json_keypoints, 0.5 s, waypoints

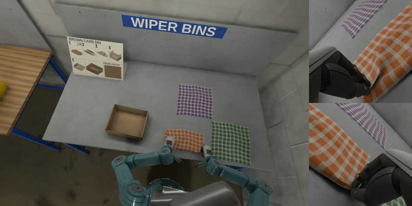R 414 -118 839, 5 0 -100, 100 1 5, 0, tips 15 40 123, 21 55 125, 4 55 124. L 411 118 856, 5 0 -100, -100 1 -5, 0, tips 14 -41 125, 21 -50 125, 4 -50 125. Base. Camera 141 211 1978, 44 6 -90, 22 -98 5
{"right": {"points": [408.2, -117.6, 959.3, 403.8, -118.0, 838.9, 423.7, -117.7, 839.9], "thumb": [14.8, 40.3, 123.4], "index": [21.0, 54.7, 124.8], "middle": [4.0, 54.7, 124.2]}, "left": {"points": [405.0, 118.9, 975.6, 401.2, 118.4, 855.3, 421.2, 118.2, 856.3], "thumb": [13.7, -41.1, 125.4], "index": [20.9, -49.5, 125.3], "middle": [4.2, -49.9, 125.0]}, "base": [0.0, 0.0, 0.000]}

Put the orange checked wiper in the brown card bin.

{"right": {"points": [408.2, -117.6, 960.3, 396.7, -118.0, 839.6, 430.8, -117.6, 841.2], "thumb": [14.9, 31.1, 124.1], "index": [21.0, 62.1, 125.5], "middle": [4.0, 62.0, 125.0]}, "left": {"points": [411.9, 111.6, 1003.3, 407.7, 112.4, 882.9, 429.0, 108.2, 884.1], "thumb": [14.9, -36.7, 124.2], "index": [21.1, -56.1, 125.5], "middle": [4.3, -57.3, 125.1]}, "base": [0.0, 0.1, 0.000]}
